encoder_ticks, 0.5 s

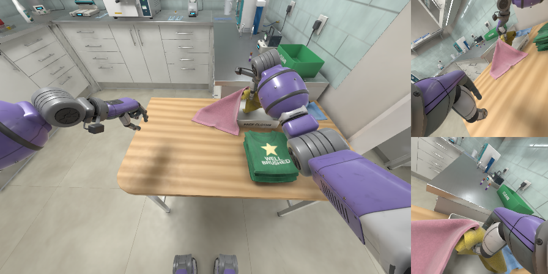R joints 80 13 -26 63 5 -79 39, 711 -221 925, 5 -2 -100, 91 -41 5, 7, tips 17 32 124, 15 63 125, 7 45 63, -10 43 56. L joints 70 72 -53 115 65 -41 14, 516 236 942, 17 -11 -98, -85 49 -21, 13, tips 15 -27 124, 16 -67 126, 6 -43 74, -10 -40 66. Torso joints 433. Base. Head 0 52. Camera 161 0 1309, 62 0 -78, 0 -100 0
2959,2202,1756,2764,2103,1152,2488,7,17,32,124,15,63,125,7,45,63,-10,43,56,2842,2863,1449,3359,2791,1579,2202,13,15,-27,124,16,-67,126,6,-43,74,-10,-40,66,433,0,0,2048,2047,2636

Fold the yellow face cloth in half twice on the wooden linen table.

2956,2205,1767,2699,2122,1202,2467,0,16,41,121,17,55,122,7,45,63,-10,42,56,2842,2864,1449,3359,2791,1579,2202,13,15,-27,124,15,-66,126,6,-44,74,-10,-40,66,433,0,0,2048,2047,2636
